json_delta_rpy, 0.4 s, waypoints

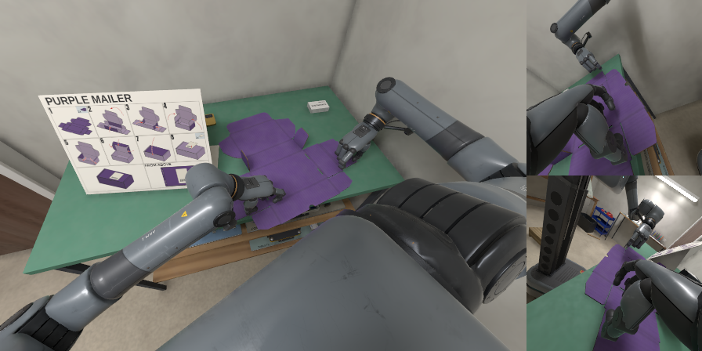R 283 -512 40, -8 15 -99, 11 98 14, 29, tips 17 15 108, 27 77 109, 6 44 75, -13 40 67. L 318 -193 39, -6 -12 -99, 10 99 -13, 29, tips 18 -16 108, 27 -77 109, 6 -44 75, -13 -40 67. Base. Head -35 55. Camera 109 -41 559, 47 -33 -82, -57 -82 0

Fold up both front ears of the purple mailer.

{"right": {"position": {"x": -25.0, "y": -0.4, "z": -36.3}, "rotation": {"roll": -1.9, "pitch": 2.1, "yaw": 0.5}, "grip": 0.31, "thumb": {"thumb_x": 0.0, "thumb_y": -0.1, "thumb_z": 0.0}, "index": {"index_x": -0.1, "index_y": 0.4, "index_z": 0.1}, "middle": {"middle_x": 0.0, "middle_y": 0.0, "middle_z": -0.5}, "ring": {"ring_x": 0.0, "ring_y": -0.1, "ring_z": -0.4}}, "left": {"position": {"x": -24.6, "y": 4.8, "z": -39.5}, "rotation": {"roll": 2.3, "pitch": 3.1, "yaw": -0.5}, "thumb": {"thumb_x": -0.1, "thumb_y": -0.1, "thumb_z": 0.0}, "index": {"index_x": -0.3, "index_y": -0.1, "index_z": -0.1}, "middle": {"middle_x": 0.0, "middle_y": 0.0, "middle_z": 0.1}, "ring": {"ring_x": 0.0, "ring_y": 0.0, "ring_z": 0.1}}, "base": {"forward": -0.1, "left": 0.0, "turn_left": 0.0}}
